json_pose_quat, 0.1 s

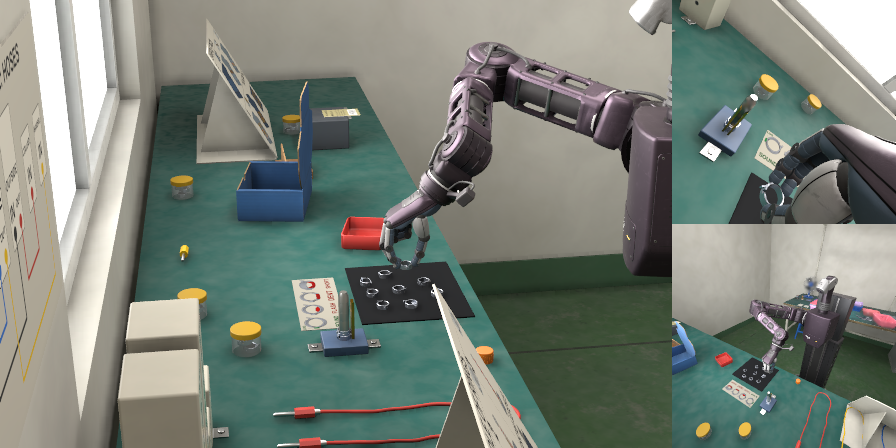R 461 -32 115, -1 0 -100, 99 11 -1, 15, tips 13 25 105, 20 53 106, 5 51 106, -8 35 50, -18 34 45. Base. Camera 332 1583 819, 14 -92 -37, -99 -14 -2
{"arm": {"position": [0.461, -0.032, 0.115], "rotation": [0.003, -0.666, -0.746, 0.004], "gripper": 0.015, "thumb": [0.013, 0.025, 0.105], "index": [0.020, 0.053, 0.106], "middle": [0.005, 0.051, 0.106], "ring": [-0.008, 0.035, 0.050], "little": [-0.018, 0.034, 0.045]}, "base": [0.000, 0.000, 0.000]}

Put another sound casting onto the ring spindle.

{"arm": {"position": [0.491, -0.003, 0.126], "rotation": [0.001, -0.788, -0.615, 0.002], "gripper": 0.000, "thumb": [0.013, 0.031, 0.103], "index": [0.019, 0.049, 0.105], "middle": [0.005, 0.048, 0.105], "ring": [-0.008, 0.035, 0.049], "little": [-0.017, 0.034, 0.045]}}
